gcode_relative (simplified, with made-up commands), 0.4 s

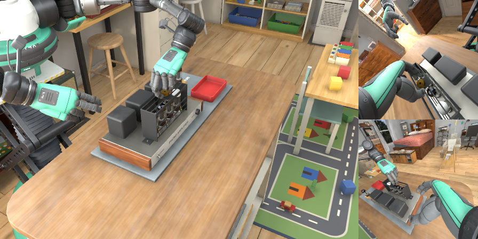R 489 -94 261, -21 68 -71, 96 30 0, 69, tips 15 5 124, 24 89 126, 6 89 125, -10 40 66, -22 39 59. L 552 167 191, 0 0 -100, 11 99 0, 32, tips 15 -23 124, 24 -70 125, 6 -70 125, -10 -40 66, -21 -39 59. Base. Camera 1110 -512 738, -47 64 -60, 81 59 0

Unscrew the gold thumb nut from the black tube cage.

T2 G91 G1 X-0.5 Y0.3 Z0.7 A-0.1 B0.3 C-9.7 S32.5
